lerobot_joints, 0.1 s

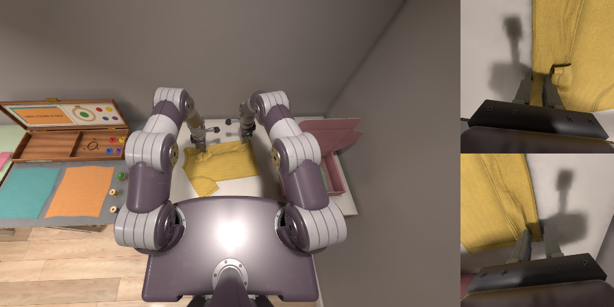R joints -13 71 12 62 0 35 95, 544 -80 825, -1 -1 -100, 99 14 -1, 28. L joints -5 63 22 75 1 20 101, 492 147 804, 1 0 -100, -99 -11 0, 25. Torso joints 793. Base. Head 0 62. Camera 9 0 1650, 47 0 -88, 0 -100 0
{"right_j1.pos": -12.9, "right_j2.pos": 71.0, "right_j3.pos": 12.4, "right_j4.pos": 61.7, "right_j5.pos": -0.4, "right_j6.pos": 35.2, "right_j7.pos": 95.2, "right_grip.pos": 30, "left_j1.pos": -5.5, "left_j2.pos": 62.7, "left_j3.pos": 21.7, "left_j4.pos": 75.1, "left_j5.pos": 0.6, "left_j6.pos": 20.0, "left_j7.pos": 101.2, "left_grip.pos": 27, "t1.pos": 793.4, "forward.pos": 0.0, "left.pos": 0.0, "turn_left.pos": 0.0, "pan.pos": -0.1, "tilt.pos": 61.9}

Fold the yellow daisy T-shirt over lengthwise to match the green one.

{"right_j1.pos": -12.8, "right_j2.pos": 71.1, "right_j3.pos": 12.3, "right_j4.pos": 61.6, "right_j5.pos": -0.5, "right_j6.pos": 35.4, "right_j7.pos": 95.2, "right_grip.pos": 30, "left_j1.pos": -5.7, "left_j2.pos": 61.9, "left_j3.pos": 22.3, "left_j4.pos": 76.3, "left_j5.pos": 0.7, "left_j6.pos": 19.1, "left_j7.pos": 101.3, "left_grip.pos": 27, "t1.pos": 793.4, "forward.pos": 0.2, "left.pos": 0.0, "turn_left.pos": 0.0, "pan.pos": -0.1, "tilt.pos": 61.9}
